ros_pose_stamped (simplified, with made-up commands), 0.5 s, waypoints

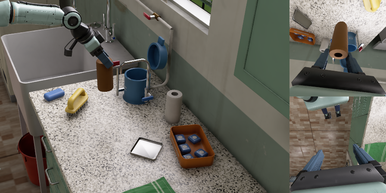R 293 46 377, 0 0 -100, 0 100 0, 94. L 82 633 258, 15 55 -82, -96 28 1, 55. Camera 1282 -95 1019, -66 51 -55, 59 81 4
right_pose: {position: {x: 0.2931, y: 0.0461, z: 0.3775}, orientation: {x: -0.001, y: 1.000, z: 0.000, w: 0.002}}
right_gripper: {position: 0.0940}
left_pose: {position: {x: 0.0818, y: 0.6330, z: 0.2582}, orientation: {x: -0.573, y: 0.763, z: 0.183, w: 0.237}}
left_gripper: {position: 0.0554}

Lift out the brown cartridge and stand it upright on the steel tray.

right_pose: {position: {x: 0.2932, y: 0.0467, z: 0.3774}, orientation: {x: -0.001, y: 1.000, z: 0.000, w: 0.001}}
left_pose: {position: {x: 0.2387, y: 0.6266, z: 0.2438}, orientation: {x: -0.496, y: 0.819, z: 0.149, w: 0.249}}
left_gripper: {position: 0.0508}
